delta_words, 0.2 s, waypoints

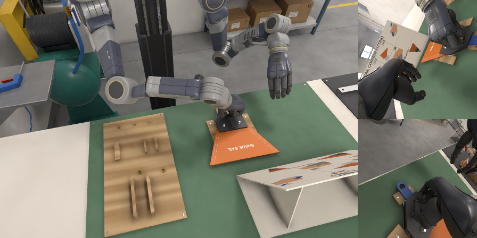R 167 687 560, -1 100 0, 84 1 55, 0, tips 18 37 106, 18 60 107, 7 43 67, -10 41 59, -21 40 54. L 335 603 595, 25 93 -29, 33 20 92, 30, tips 15 -24 125, 21 -69 126, 4 -69 125, -12 -70 122, -27 -72 109. Base. Camera 699, -3 78 62, 100 3 0

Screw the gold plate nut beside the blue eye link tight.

R left 1 down 1 away 1 cw 25 close 1t500510494i502489494m500500498r500500498l500501499 L right 0 tipaway 0 close 1t500500500i500500500m500500500r500500500l500500500 B500500500
